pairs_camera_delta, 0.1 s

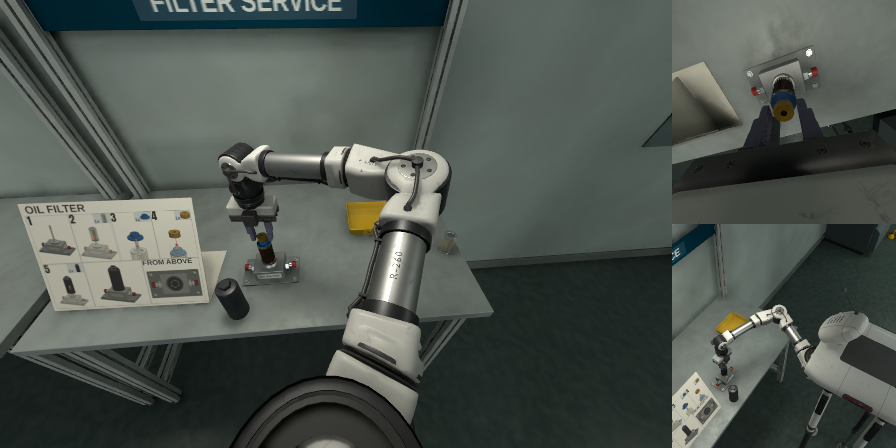R -201 32 681, 1 72 69, 100 0 -1, 35. Base. Head -5 44. Camera 665, 0 -71 -70

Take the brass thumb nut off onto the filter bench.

position x=+0 y=+0 z=+0 rotation rx=+0.5 ry=+18.6 rz=+18.2 | base forward=+0 left=+0 turn_left=+0.0 | head pan=+0.1 tilt=-0.1
